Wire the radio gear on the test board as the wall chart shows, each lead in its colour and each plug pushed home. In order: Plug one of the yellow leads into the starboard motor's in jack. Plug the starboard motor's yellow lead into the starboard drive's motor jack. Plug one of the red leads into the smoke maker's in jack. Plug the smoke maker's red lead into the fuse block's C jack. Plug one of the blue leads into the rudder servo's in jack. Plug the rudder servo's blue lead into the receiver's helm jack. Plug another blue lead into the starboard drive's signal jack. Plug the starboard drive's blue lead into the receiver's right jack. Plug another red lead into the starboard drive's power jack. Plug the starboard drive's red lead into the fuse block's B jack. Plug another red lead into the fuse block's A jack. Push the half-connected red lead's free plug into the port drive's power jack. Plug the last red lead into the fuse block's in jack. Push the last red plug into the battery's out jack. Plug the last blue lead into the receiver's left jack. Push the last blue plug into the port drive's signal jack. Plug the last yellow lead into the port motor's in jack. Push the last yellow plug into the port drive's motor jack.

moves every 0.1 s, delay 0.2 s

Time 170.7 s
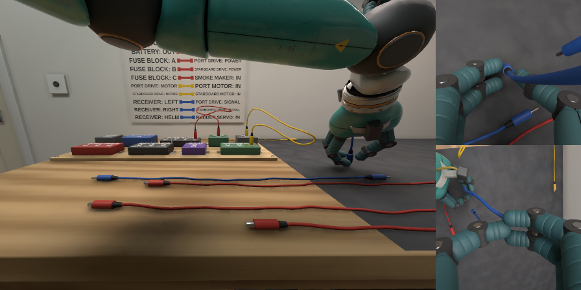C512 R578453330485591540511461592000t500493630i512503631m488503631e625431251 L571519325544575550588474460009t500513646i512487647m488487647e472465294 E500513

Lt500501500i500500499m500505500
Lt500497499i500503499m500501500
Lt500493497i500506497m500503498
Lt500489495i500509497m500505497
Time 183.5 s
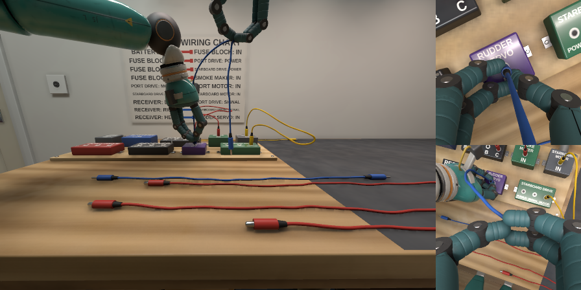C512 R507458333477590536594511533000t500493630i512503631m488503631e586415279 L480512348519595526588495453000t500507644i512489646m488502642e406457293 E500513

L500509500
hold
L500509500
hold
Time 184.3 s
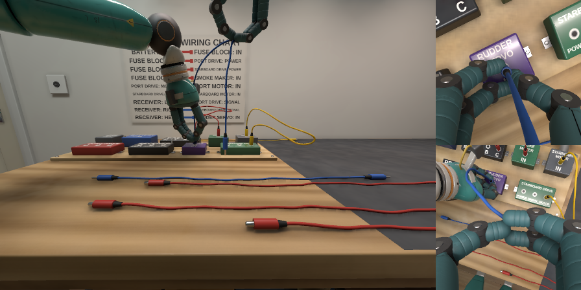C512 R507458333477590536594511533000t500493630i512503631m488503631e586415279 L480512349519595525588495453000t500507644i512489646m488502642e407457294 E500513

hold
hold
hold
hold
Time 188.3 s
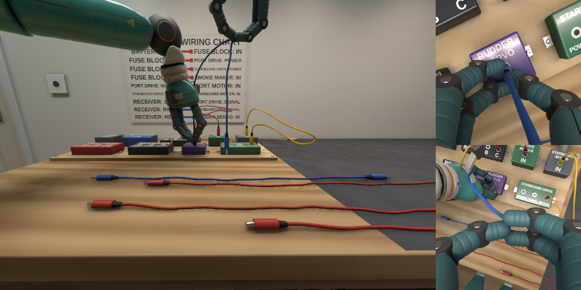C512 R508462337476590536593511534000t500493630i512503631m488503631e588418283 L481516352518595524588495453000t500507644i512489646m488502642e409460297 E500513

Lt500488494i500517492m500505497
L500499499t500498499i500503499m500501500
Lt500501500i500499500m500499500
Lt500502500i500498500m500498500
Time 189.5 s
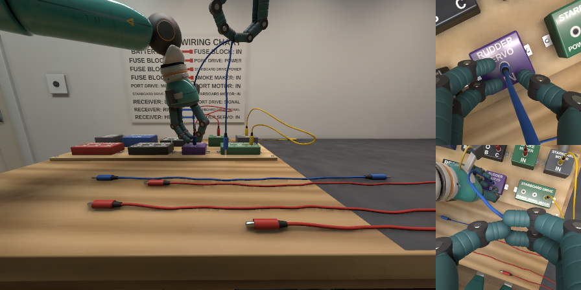C512 R507458333477590536594511533000t500493630i512503631m488503631e586415279 L480513348518595524588495453018t500518645i512479646m488487645e407457293 E500513

L500501500
L500501499m500499500
L499499498
L497497496
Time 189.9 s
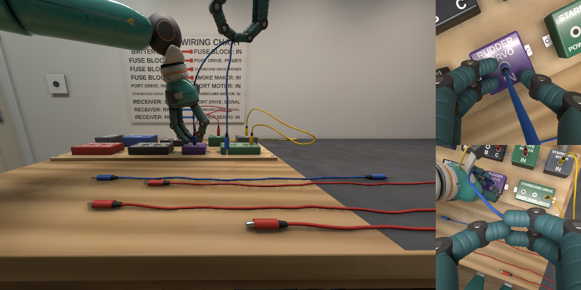C512 R507458333477590536594511533000t500493630i512503631m488503631e586415279 L480513348518595524588495453022t500520646i512481647m488482646e407457293 E500513

L496494493
L494490489
L492487486
L491486482
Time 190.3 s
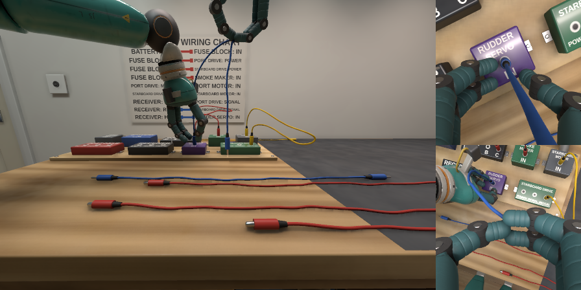C512 R507458333476590536594511533000t500493630i512503631m488503631e586415279 L479511346518595524588495453022t500520646i512481647m488481646e405456293 E500513

L491487483
L495493491
hold
hold
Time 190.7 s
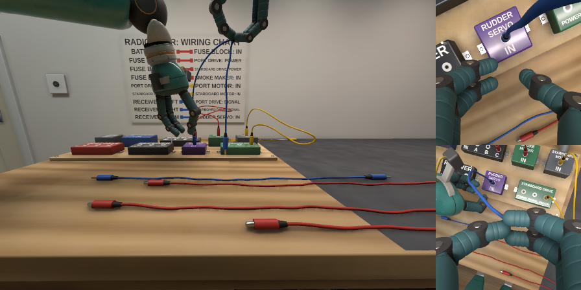C512 R507458333476590536594511533000t500493630i512503631m488503631e586415279 L475505339518595524588495453022t500520646i512481647m488481646e400453289 E500513

hold
hold
R500506500 L494485499501501498500t500502500i500498500m500498500e493491494
R500513500 L489472497502501496500
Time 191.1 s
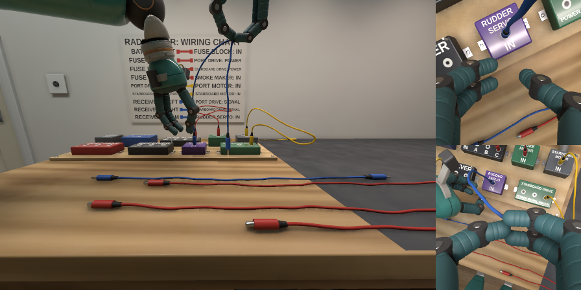C512 R509462337476590536593511534000t500493630i512503631m488503631e588418283 L477508342518595524588495453022t500520646i512481647m488481646e401456292 E500513

R499514500 L488469495503501495500
R498512500 L490474492502502495500
R498510500 L495481485502502495500
R498508500 L501490477503501494500
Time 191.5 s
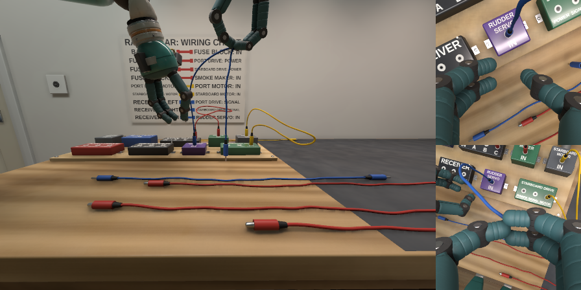C512 R507463333477590536594511533000t500493630i512503631m488503631e587416280 L471496337523594527587492452025t500522646i512479647m488480646e394449285 E500513

R497507499 L506498471503501494500
R495507499 L509502468502502495500
R493506500 L510504467502502495500
R490504499 L510507469502501495500e490499490
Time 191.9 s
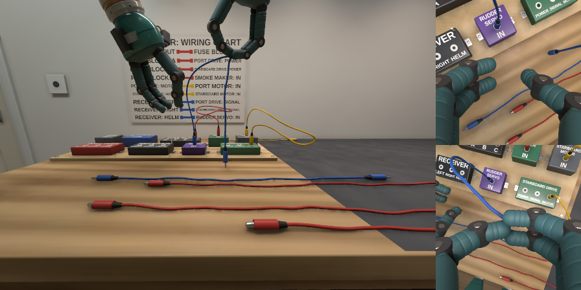C512 R506467333477590536594511533000t500493630i512503631m488503631e586417281 L472490328532590530585487449026t500522646i512479647m488479646e387447278 E500513

R488502499 L512512476502501494500
R487501499 L514518484502502494500
R487502499 L515525493502502494500
R488502499 L515527500502501495500
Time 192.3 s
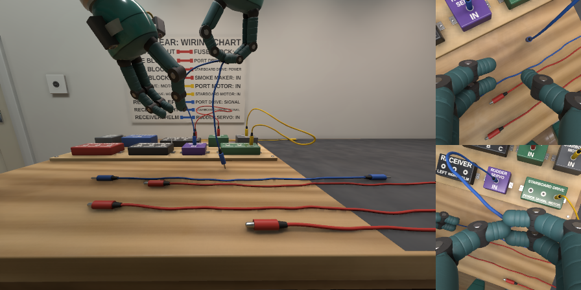C512 R502468332477590536594511533000t500493630i512503631m488503631e583417282 L477493315539586533583482447026t500522646i512479647m488479646e383448275 E500513

R493501500 L510518501501501497500
hold
hold
hold
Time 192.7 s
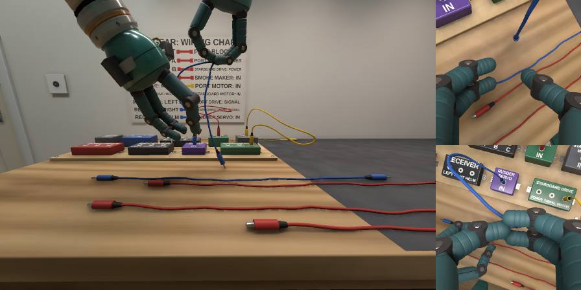C512 R497469332477591536594511533000t500493630i512503631m488503631e579417284 L483503314545582534581478445026t500522646i512479647m488479646e384454277 E500513

hold
hold
hold
R501500500
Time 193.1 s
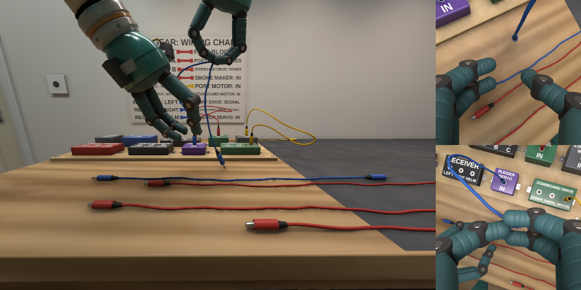C512 R497469332477590536594511533000t500493630i512503631m488503631e579417284 L483503314546582534580478445026t500522646i512479647m488479646e384455277 E500513

hold
hold
hold
R500499500 L508510501501505496500
R500498500 L516519502501510493500
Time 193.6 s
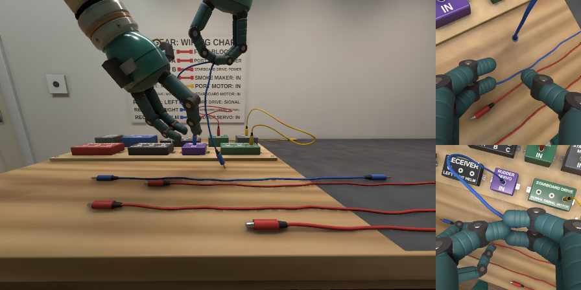C512 R497469332477590536594511533000t500493630i512503631m488503631e579417284 L483503314546582534580478445026t500522646i512479647m488479646e384455277 E500513

L517520504501511492500
R500499501 L516515506501509493500e503513504
R500499500 L513512508501505496500
L511509511
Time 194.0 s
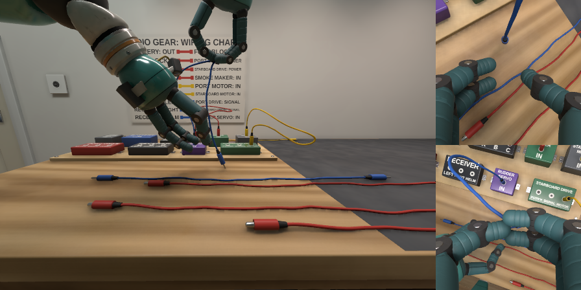C512 R497469332477590536594511533000t500493630i512503631m488503631e579417283 L488509315556578529572473436026t500522646i512479647m488479646e384461278 E500513

L510506512
L509505512
L505503508
hold
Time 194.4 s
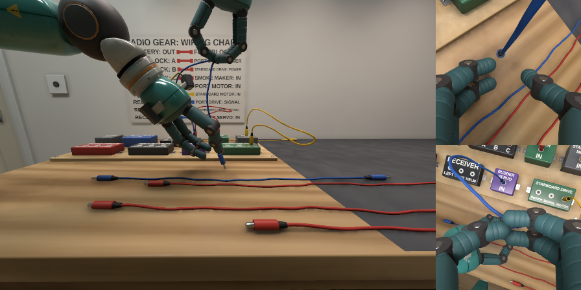C512 R497468332477590536594511533000t500493630i512503631m488503631e579417283 L494514319560575527568471432026t500522646i512479647m488479646e388464282 E500513

hold
hold
L501503503
L503506505499501499500
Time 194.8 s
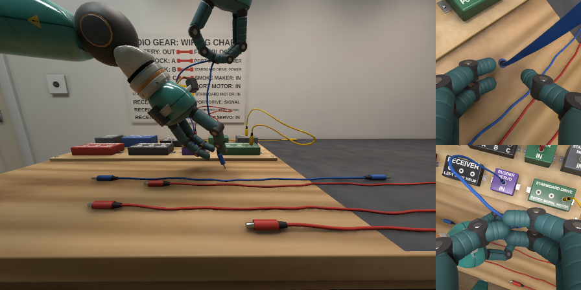C512 R497468332477590536594511533000t500493630i512503631m488503631e579417283 L495514321560575528568471432026t500522646i512479647m488479646e389465283 E500513

L504508504
L504508503
L503507502
L503506501
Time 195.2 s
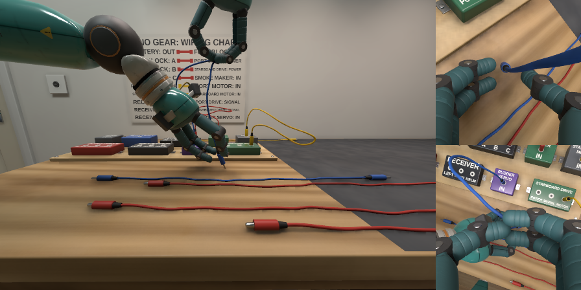C512 R497469332477590536594511533000t500493630i512503631m488503631e579417283 L496517323560575526567470432026t500522646i512479647m488479646e390467284 E500513

hold
hold
L500500500
Lt500494500i500506500m500505500
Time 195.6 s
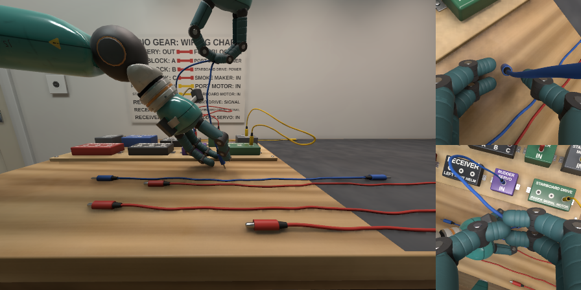C512 R497468332477590536594511533000t500493630i512503631m488503631e579417283 L497519323560575526567470432026t500522646i512479647m488479646e391469284 E500513

hold
Lt500494500i500506500
Lt500494500i500506500m500505500
Lt500494500i500506500m500505500
Lt500494499i500506499m500505500
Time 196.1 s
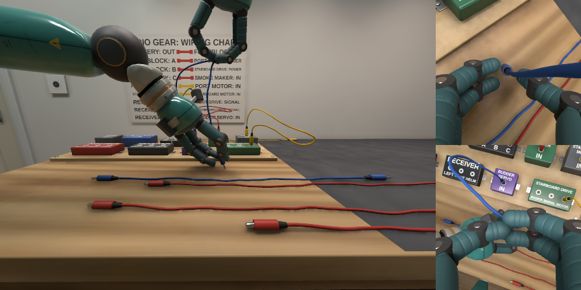C512 R497468332477590536594511533000t500493630i512503631m488503631e579417283 L497519323560575527567470432017t500517646i512483647m488483647e391469285 E500513

Lt500494499i500506499m500505500
Lt500499500i500501500m500505500
Lm500505500
Li500501499m500505500
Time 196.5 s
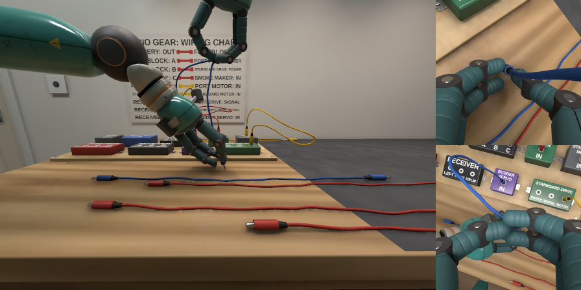C512 R497468332477590536594511533000t500493630i512503631m488503631e579417283 L497519323560575526567470432005t500511646i512489647m488489647e391469285 E500513

Lt500496498i500504498m500501499
Lt500492497i500507497m500503498
Lt500489495i500510496m500505497
Lt500489495i500511496
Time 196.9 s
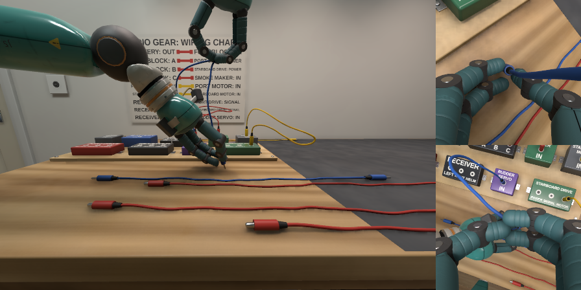C512 R497468332477590536594511533000t500493630i512503631m488503631e579417283 L497519323561575526567470432003t500511646i512489647m488494647e391469285 E500513

Lt500491496
hold
Li500512495
hold
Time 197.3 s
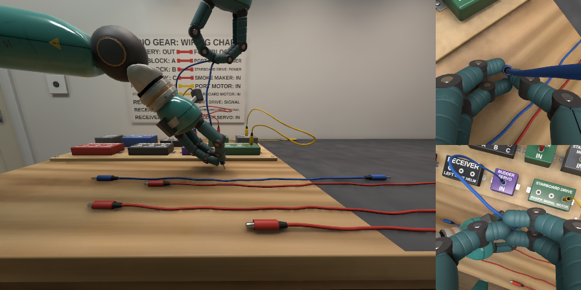C512 R497468332477590536594511533000t500493630i512503631m488503631e579417283 L497519323560575527567470432000t500508645i512488647m488497644e391469285 E500513

hold
R512500499499499499500 L491488500500500501500
R522500497499498498500 L482477500500499501500
R521501494499497498500e516500493 L475476500500498503500
R513503492498497498500e509498494 L470481499499497504500
R506504491498497497500e504499497 L468480501499496505500
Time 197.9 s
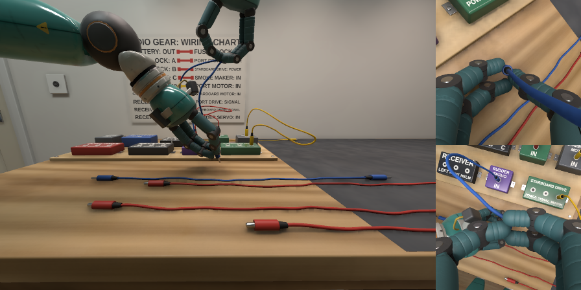C512 R502469331477591535593510534000t500493630i512503631m488503631e583418282 L493514323560575527568471433000t500508645i512488647m488497644e389465282 E500513

R502505490498497497500 L470479503498496505500
R502504489499497498500 L476475505498497505500
R502502490499497498500 L481472507499497505500e497480493
R500502490498497497500 L484468509499496505500
